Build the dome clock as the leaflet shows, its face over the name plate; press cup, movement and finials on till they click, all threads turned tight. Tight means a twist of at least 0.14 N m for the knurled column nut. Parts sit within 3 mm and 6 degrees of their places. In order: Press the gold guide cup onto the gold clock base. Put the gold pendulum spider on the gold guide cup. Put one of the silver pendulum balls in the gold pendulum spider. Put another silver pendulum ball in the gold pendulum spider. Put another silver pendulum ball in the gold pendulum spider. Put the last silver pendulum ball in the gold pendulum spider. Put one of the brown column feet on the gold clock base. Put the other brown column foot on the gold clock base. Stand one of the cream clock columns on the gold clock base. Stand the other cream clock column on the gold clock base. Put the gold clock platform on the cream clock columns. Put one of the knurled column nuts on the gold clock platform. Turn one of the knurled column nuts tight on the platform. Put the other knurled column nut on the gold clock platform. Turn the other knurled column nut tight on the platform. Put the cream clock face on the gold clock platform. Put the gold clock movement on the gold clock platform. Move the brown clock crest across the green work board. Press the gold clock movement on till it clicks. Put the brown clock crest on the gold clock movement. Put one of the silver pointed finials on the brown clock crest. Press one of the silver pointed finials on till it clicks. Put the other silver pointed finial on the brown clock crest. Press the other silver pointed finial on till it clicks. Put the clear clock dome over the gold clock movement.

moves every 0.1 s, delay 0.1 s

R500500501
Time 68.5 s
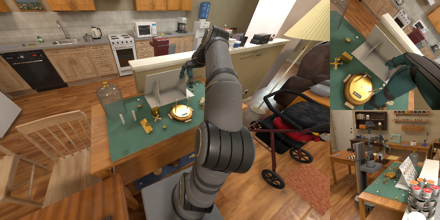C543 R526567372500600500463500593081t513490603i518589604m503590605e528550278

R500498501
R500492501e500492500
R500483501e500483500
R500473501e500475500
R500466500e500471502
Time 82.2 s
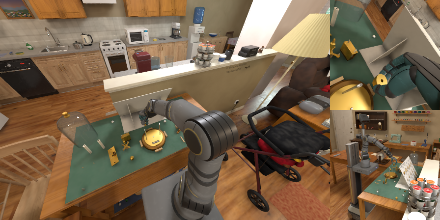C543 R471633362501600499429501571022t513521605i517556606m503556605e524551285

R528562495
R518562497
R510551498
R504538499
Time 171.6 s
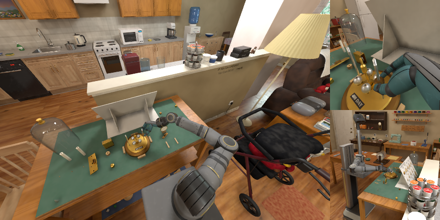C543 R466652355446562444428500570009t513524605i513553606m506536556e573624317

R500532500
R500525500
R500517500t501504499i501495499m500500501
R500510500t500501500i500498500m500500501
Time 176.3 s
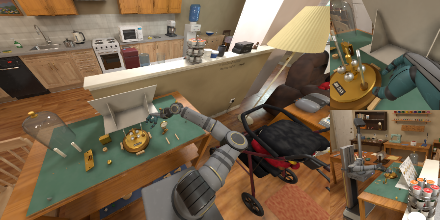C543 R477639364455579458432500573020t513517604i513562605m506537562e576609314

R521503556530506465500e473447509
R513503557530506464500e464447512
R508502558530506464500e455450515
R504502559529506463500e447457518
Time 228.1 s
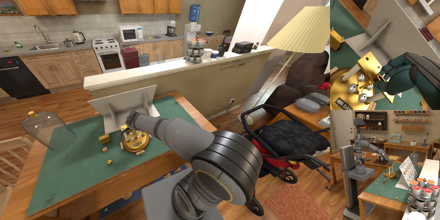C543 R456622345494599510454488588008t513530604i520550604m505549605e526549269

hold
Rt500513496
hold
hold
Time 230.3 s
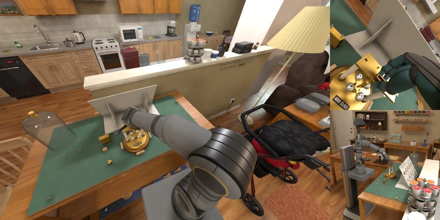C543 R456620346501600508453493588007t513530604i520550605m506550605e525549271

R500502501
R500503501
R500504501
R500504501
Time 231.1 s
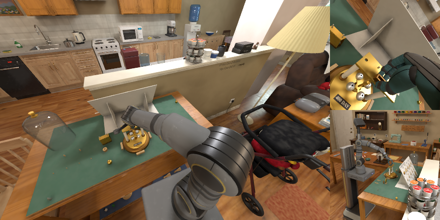C543 R456621346501600506453495588007t513530604i520550604m505549605e524549271

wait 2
R501498501
R501496501
R501495501
hold
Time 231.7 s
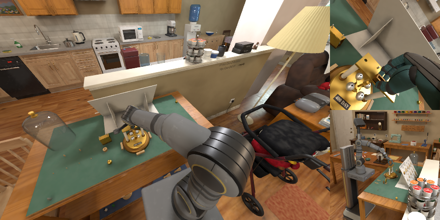C543 R456620346501600506453495588007t513530604i520550605m506550605e525549271

hold
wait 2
R500500500
R500501499501501501500
R500502499
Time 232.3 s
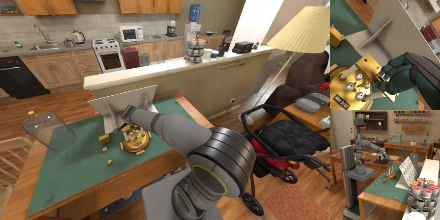C543 R456619346501600506453495588007t513530604i520550605m506550605e525549271

R501503499
R501503500
hold
R500503501
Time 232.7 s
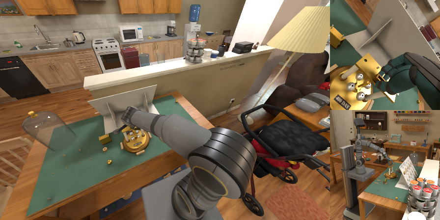C543 R456620346501600507454494589007t513530604i520550605m506550605e525549271

R500504501
R500505501
R500499501
hold
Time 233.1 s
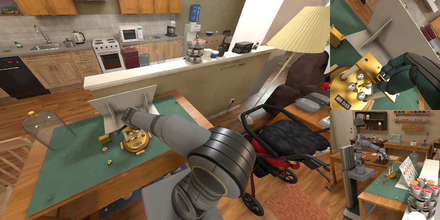C543 R455621346500600507454494589007t513530604i520550604m505549604e525549271

hold
hold
hold
hold
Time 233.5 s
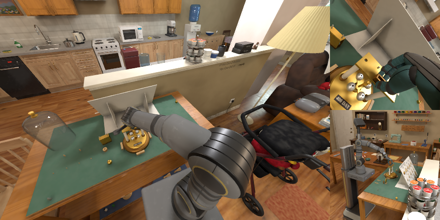C543 R456621346501600507454494589007t513530604i520550604m505549605e525549271

R501497501
R501495501
hold
hold
hold
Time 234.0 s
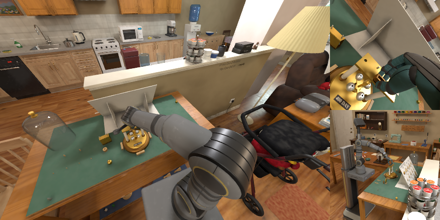C543 R456620346501600507454494589007t513530604i520550605m506550605e525549270

hold
hold
R500500500t502513495i499496499
R500501499501501500500
R500502499
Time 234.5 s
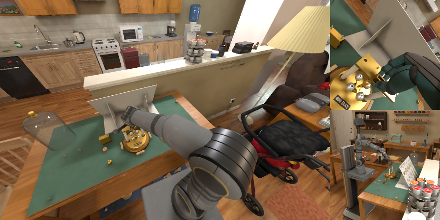C543 R456620346501600507454494589007t513531604i520551605m506550605e525549270

R501502499t501511496i499494498
R501502500
R501502500
R500503501
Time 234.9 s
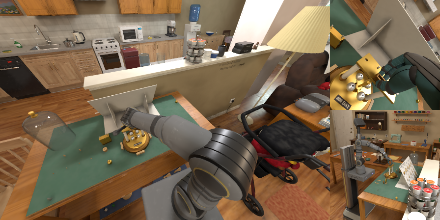C543 R456620345501600508455493589007t514531604i520551605m506550605e525549270

R500504501
R500505501
R500499501
hold
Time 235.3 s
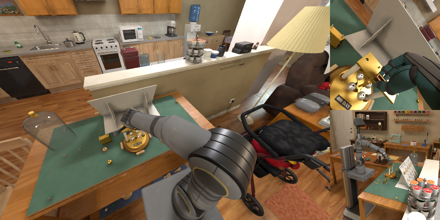C543 R455621345501600508455493589007t514530604i520550605m505549604e525549271

hold
hold
hold
hold
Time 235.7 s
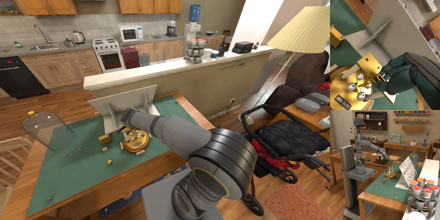C543 R456620345501600508455493589007t514530604i520550605m505549605e525549270

R501497501
R501495501
hold
hold
Rt500512496
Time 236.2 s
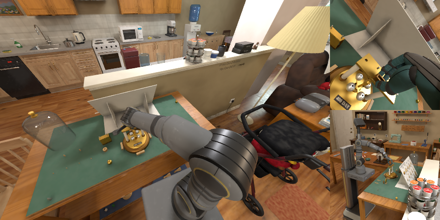C543 R456620345501600508455493589007t514530604i520551605m505549605e525549270

hold
hold
R501499500500498501500
R501500500501495502500
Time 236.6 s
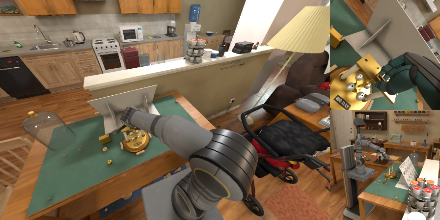C543 R456619345501600508455493589007t513530604i520551605m506550605e525549270

R501501499502493503500
R501502500
R501502500
R501503501
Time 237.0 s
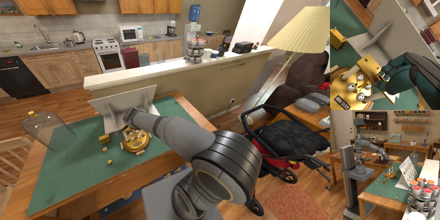C543 R456620345498600509450491586007t513530604i520551605m506550605e526549269

hold
R501503501
R501503501
R501504500
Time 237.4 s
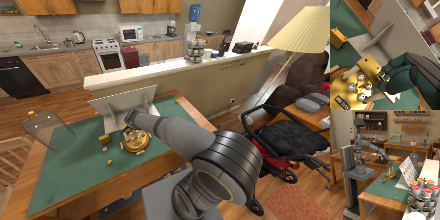C543 R456621345498600510449490586007t513530604i520551605m506550605e526549269

R500505500
R500506500
R500506501
R500506501
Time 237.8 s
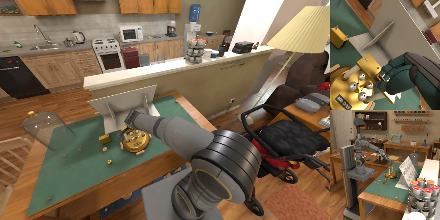C543 R456623345498600510450490586007t513530604i520551605m506550605e526549270

R501505501
R501505501
R501504501
hold
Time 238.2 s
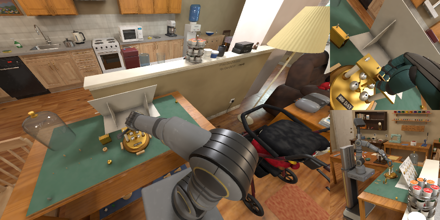C543 R456625345498600510450491586007t513530604i520551605m506550605e525549270

R500501500t499511496
hold
hold
hold
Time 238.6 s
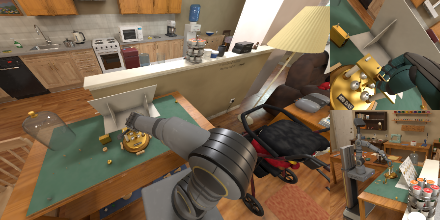C543 R456625345498599510450490586007t513530604i520551605m506550605e525549270

R501500501500501500500t500509497i500496499m500496498
Rt500503499i500499499m500499499
Rt500499500i500501500m500501500
R500499501499499500500t500498500i500501500m500501500
R500491501t500498500i500502500m500502500
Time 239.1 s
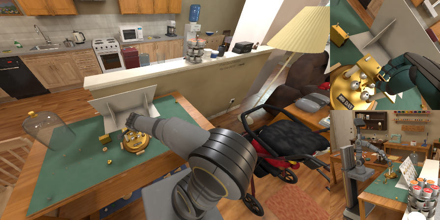C543 R456625345498599510450490586009t513530604i520552605m506551605e525549270

R499481500t499500500i499500500m499500500
R495472496500497500500t500497500i500503500m500503500
R488471489500494500500t500491500i500509500m500509500
R475480479499486500500t500490500i500508500
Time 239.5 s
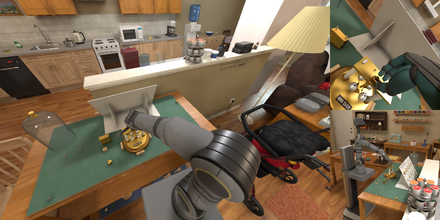C543 R455621345498600509449491586012t513528604i519553605m505552605e526549269

R463493468498477499500
R454506461497467499500t500496500i500502500m500503500
R451517458496460498500
R452525459496456498500
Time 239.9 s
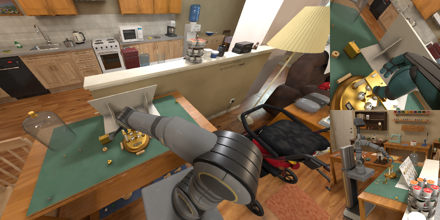C543 R446617336497600507433493574030t512518604i519561605m505561605e526549270

R454532461496454498500
R457541464497454498500
R462549468497456498500
R470558475498462498500
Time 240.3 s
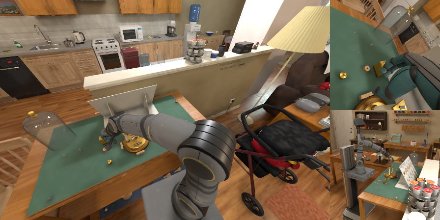C543 R431626323498600502406498535031t512518604i520561605m506562605e519550277

R478561482498470499500
R486556489499481499500
R493544494
R498527497
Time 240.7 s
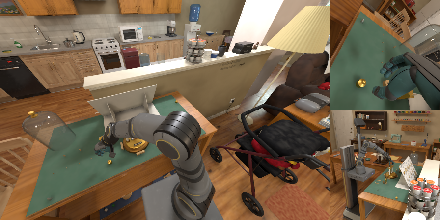C543 R423644316501600500400501500031t512518604i520561605m506562605e507554287

R500514499
hold
hold
hold
